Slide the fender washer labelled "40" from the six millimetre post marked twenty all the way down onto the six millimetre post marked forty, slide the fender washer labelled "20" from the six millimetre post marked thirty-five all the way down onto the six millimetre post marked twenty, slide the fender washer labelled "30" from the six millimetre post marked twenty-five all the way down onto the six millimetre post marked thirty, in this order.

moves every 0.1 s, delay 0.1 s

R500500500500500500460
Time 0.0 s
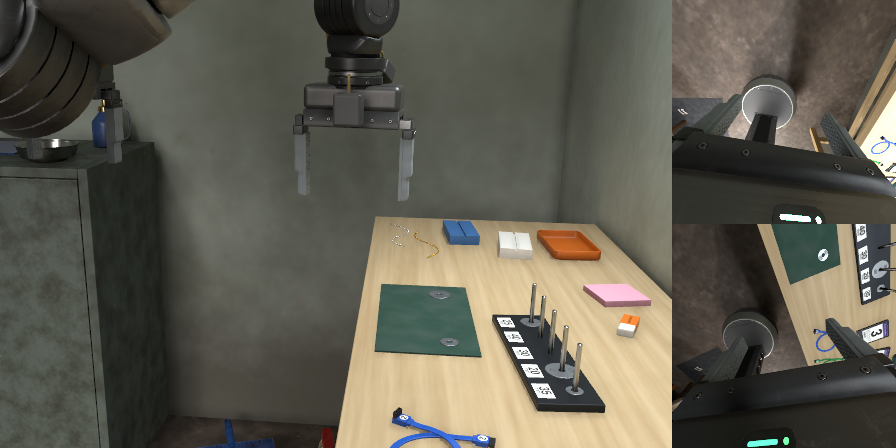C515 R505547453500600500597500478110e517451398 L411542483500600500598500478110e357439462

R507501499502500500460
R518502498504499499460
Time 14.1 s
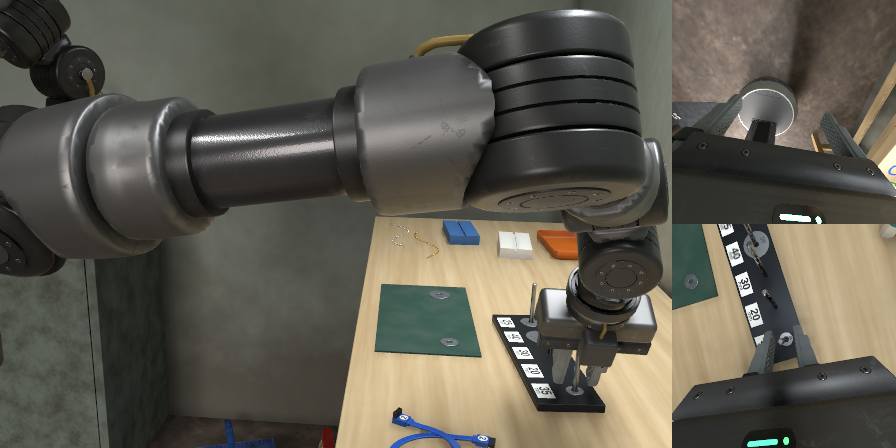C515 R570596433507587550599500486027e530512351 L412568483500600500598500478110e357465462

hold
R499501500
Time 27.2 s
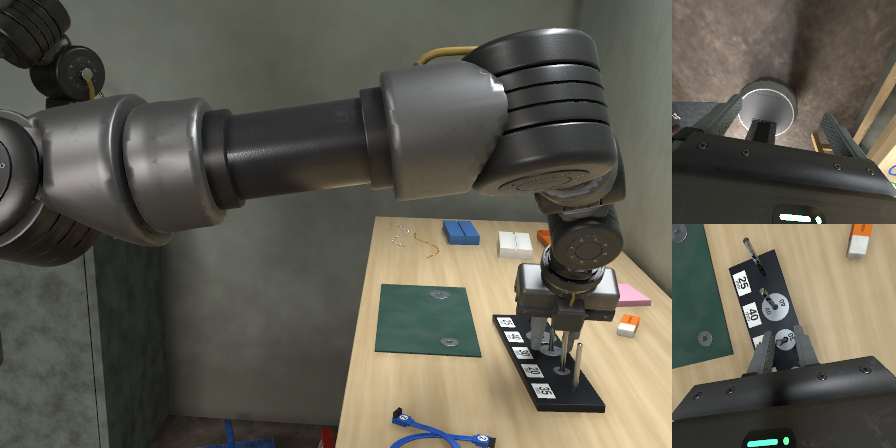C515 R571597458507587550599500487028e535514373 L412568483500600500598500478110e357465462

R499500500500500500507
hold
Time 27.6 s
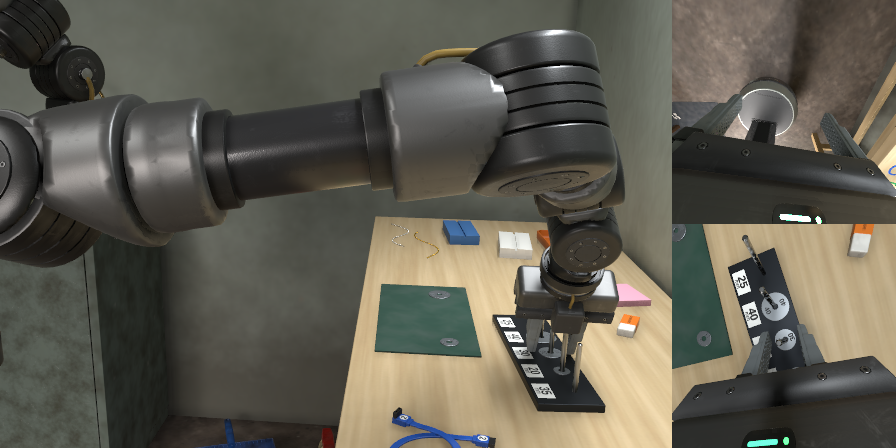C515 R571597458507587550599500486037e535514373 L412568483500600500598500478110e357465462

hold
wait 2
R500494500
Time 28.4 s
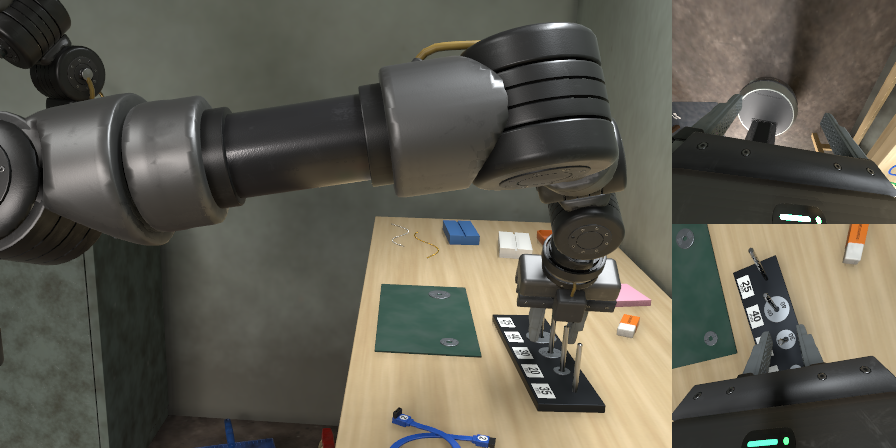C515 R571592458507587550599500486035e534512372 L412568483500600500598500478110e357465462

R499466500500500500540e495479499
R496466498500500500540
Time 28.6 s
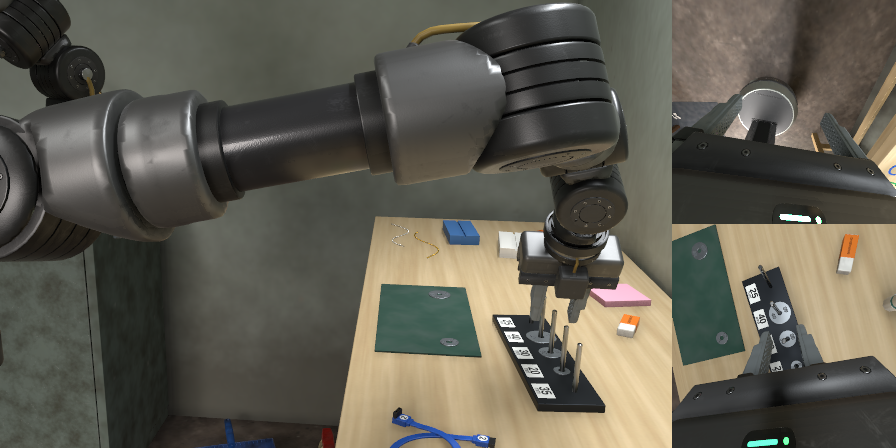C515 R571584458507586550599500486035e533508372 L412568483500600500598500478110e357465462

R492466496500500500540
R487469493500500500540
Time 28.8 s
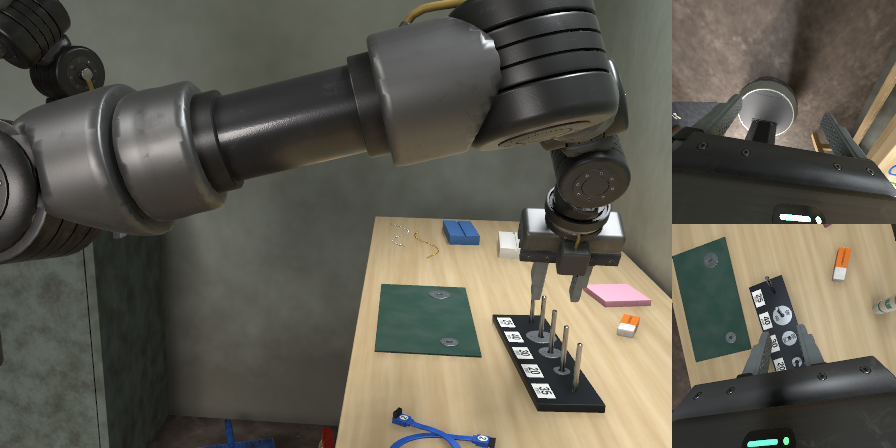C515 R570577458507586550599500486043e532505371 L411568483500600500598500478110e357465462

R484475491500500500540
R486484492500500500538
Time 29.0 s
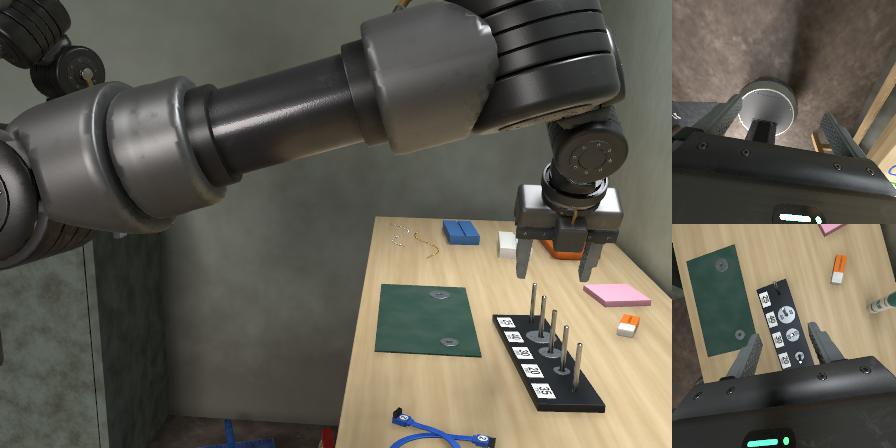C515 R568570456507586550599500486072e531502368 L412568483500600500598500478110e357465462

R490491494
R495497497
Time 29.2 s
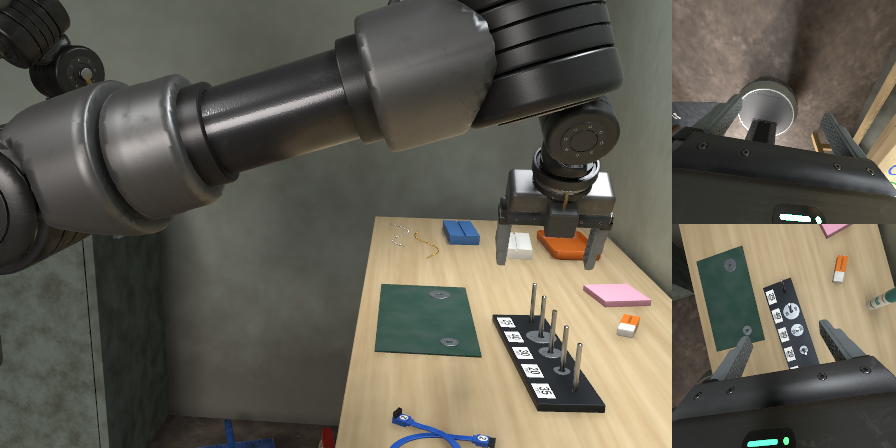C515 R564566455507586550599500486101e530501364 L411568483500600500598500478110e357465462

R498499499
hold
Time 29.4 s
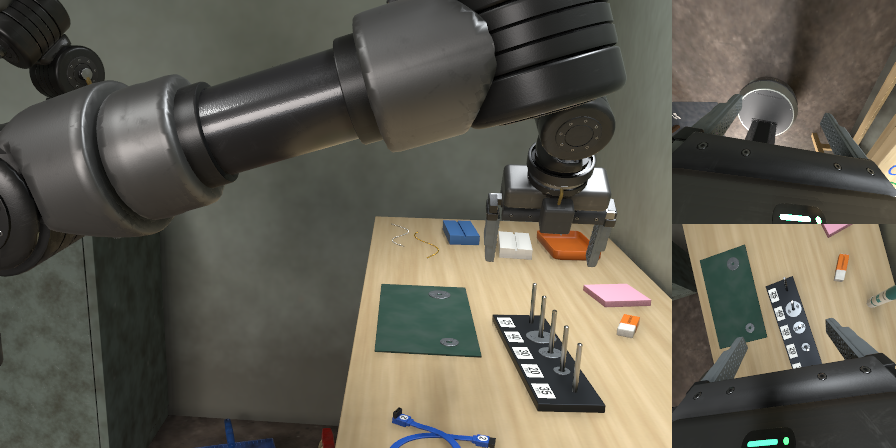C515 R563566454507586550599500486110e530501363 L412568483500600500598500478110e357465462

hold
hold
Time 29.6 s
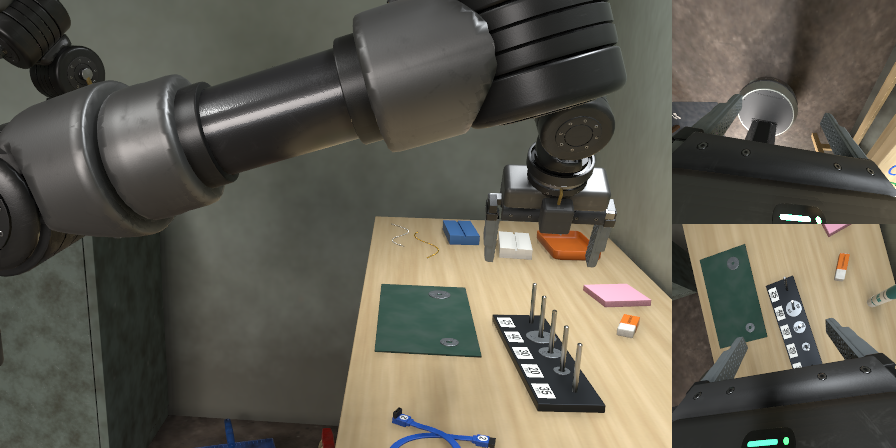C515 R563566454507586550599500486110e530501363 L412568483500600500598500478110e357465462

hold
hold
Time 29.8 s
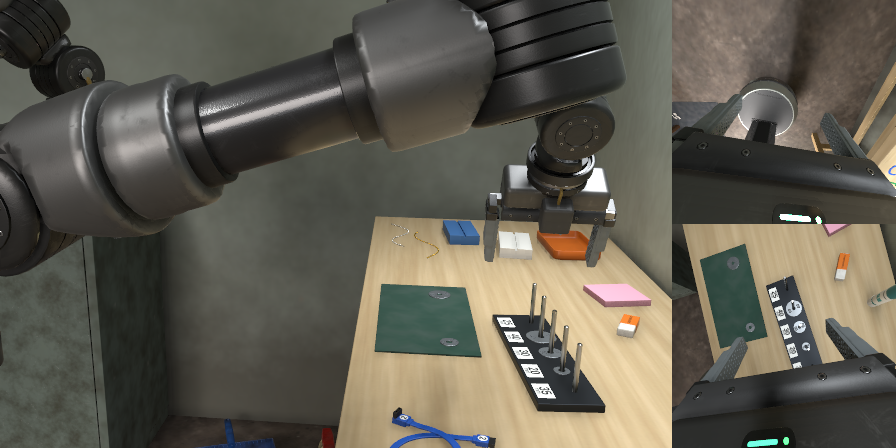C515 R563565454507586550599500486110e530501363 L412568483500600500598500478110e357465462

hold
hold
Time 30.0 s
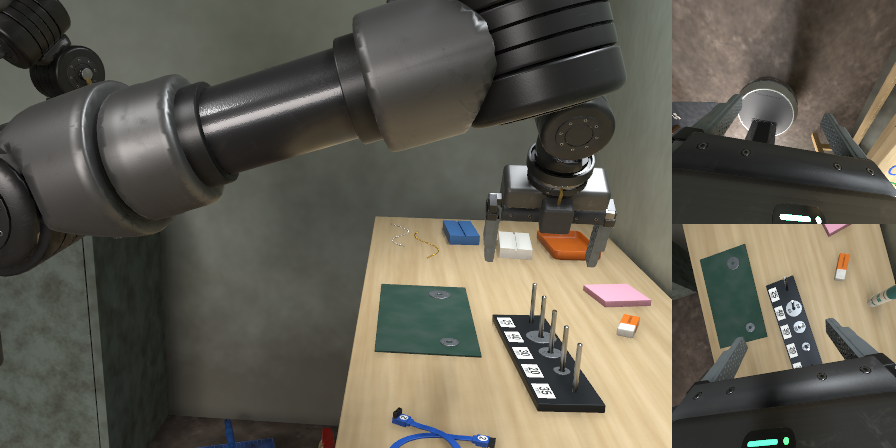C515 R563566454507586550599500486110e530501363 L412568483500600500598500478110e357465462

hold
hold
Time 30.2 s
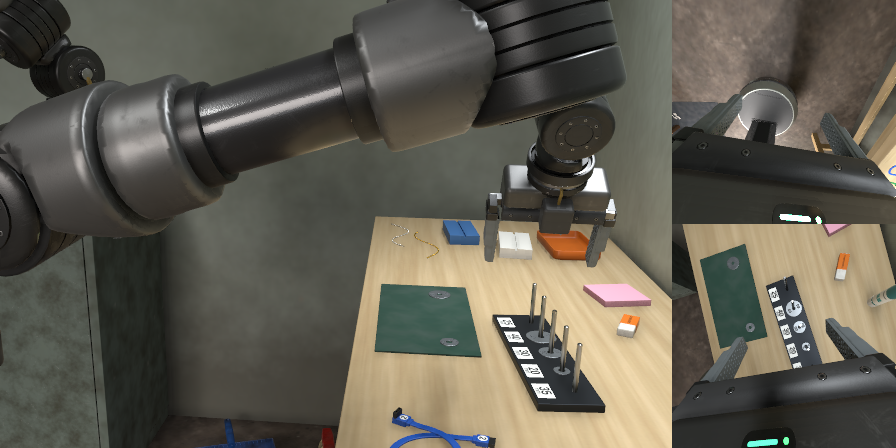C515 R563566454507586550599500486110e530501363 L412568483500600500598500478110e357465462

done
